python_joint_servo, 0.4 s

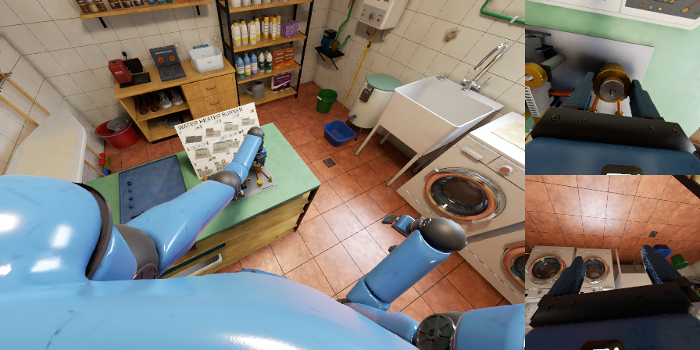R joints 32 -2 139 0 -111 0, 390 -409 1077, 37 -23 -90, 53 85 1, 94. L joints -3 44 41 0 -85 -139, 673 181 918, 0 0 -100, 61 -79 0, 58. Torso joints 773. Base. Camera 100 16 1687, 55 13 -82, 23 -97 0
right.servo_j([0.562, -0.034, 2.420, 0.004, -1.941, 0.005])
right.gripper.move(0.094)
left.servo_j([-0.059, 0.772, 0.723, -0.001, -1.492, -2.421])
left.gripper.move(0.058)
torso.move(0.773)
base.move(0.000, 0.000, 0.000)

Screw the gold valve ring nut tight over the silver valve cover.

left.servo_j([-0.059, 0.773, 0.722, 0.000, -1.492, -2.963])
left.gripper.move(0.049)
